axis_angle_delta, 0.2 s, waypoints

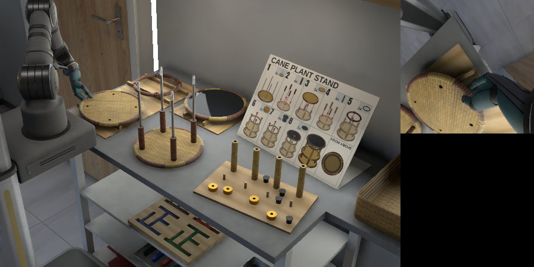R 362 179 54, 14 -97 -21, -3 20 -98, 2, tips 13 43 101, 17 58 104, 3 58 104. Base. Camera -672 -1302 1005, 63 56 -53, 67 -74 1

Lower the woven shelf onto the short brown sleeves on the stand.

position: 0.0 0.1 0.3; rotation: -1.00 -0.07 0.00 1.7; gripper: 0.0; thumb: 0.4 2.2 -1.5; index: 0.0 -1.8 -0.7; middle: 0.0 -1.0 -0.4
base: 0.0 0.0 0.0
